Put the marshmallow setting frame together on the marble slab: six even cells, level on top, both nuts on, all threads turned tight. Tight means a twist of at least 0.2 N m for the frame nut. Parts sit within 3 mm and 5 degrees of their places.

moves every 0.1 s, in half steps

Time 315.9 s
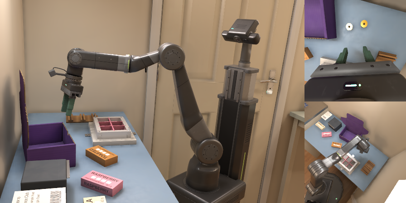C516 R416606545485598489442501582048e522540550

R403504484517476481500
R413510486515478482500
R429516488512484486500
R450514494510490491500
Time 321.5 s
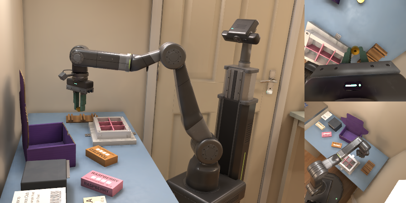C516 R433605558499600500413500550024e526538552

R579512535502484498500
R555510523502490500500
R534506514500494500500
R517504507
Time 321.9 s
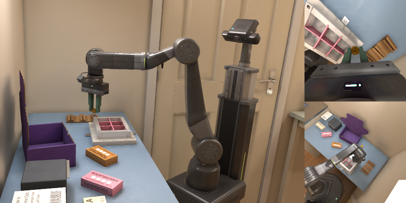C516 R446607564500600500409500542024e537533555

R506500501500498498500
R502498498
hold
hold
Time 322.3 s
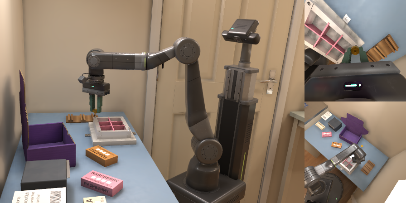C516 R446607564501600500409501541024e537533555

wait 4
R500500500500500502500
R500504500
R502506500
R502508498
